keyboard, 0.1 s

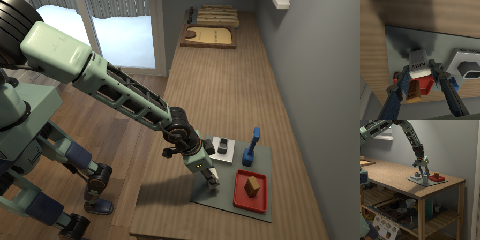R 103 631 369, 42 91 6, -15 1 99, 43. Camera 707, 0 71 70, 100 1 0

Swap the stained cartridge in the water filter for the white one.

> d1 r17 w3 e1 x6
